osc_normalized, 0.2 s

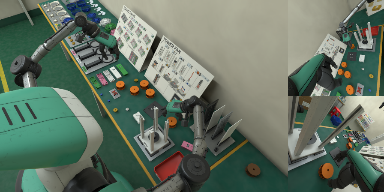R 562 18 72, 11 5 -99, -38 92 1, 65, tips 15 7 124, 23 87 125, 6 88 125, -10 40 66, -21 39 59. L 453 358 334, 0 0 -100, -67 75 0, 21, tips 15 -22 124, 15 -73 125, 6 -43 74, -9 -40 65, -21 -39 59. Base. Camera 102 -333 985, 38 48 -79, 76 -65 -4

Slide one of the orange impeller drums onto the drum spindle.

[-0.007, -0.013, -0.103, 0.000, 0.000, 0.000, -0.37, 0.000, 0.000, 0.000, 0.000, 0.000, 0.000, 0.000, 0.000, 0.000, 0.000, 0.000, 0.000, 0.000, 0.000, 0.000, 0.000, 0.000, 0.000, 0.000, 0.000, 0.000, 0.57, 0.000, 0.000, 0.000, 0.000, 0.000, 0.000, 0.000, 0.000, 0.000, 0.000, 0.000, 0.000, 0.000, 0.000, 0.000, 0.000, 0.000, 0.000]
